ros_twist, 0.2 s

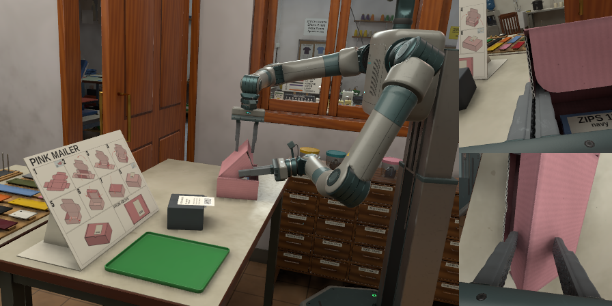R 566 -98 163, 2 -1 -100, 100 -1 2, 53. L 571 41 102, 98 0 -19, 0 -100 0, 3. Base. Camera 566 1473 535, 4 -97 -24, -100 -5 6

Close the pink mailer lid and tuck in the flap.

right_twist: {linear: {x: 0.000, y: 0.000, z: 0.000}, angular: {x: 0.00, y: 0.00, z: 0.00}}
right_gripper: {position: 0.052}
left_twist: {linear: {x: 0.000, y: 0.000, z: 0.000}, angular: {x: -0.02, y: -0.01, z: 0.01}}
left_gripper: {position: 0.016}
cmd_vel: {linear: {x: 0.000, y: 0.000}, angular: {z: 0.00}}
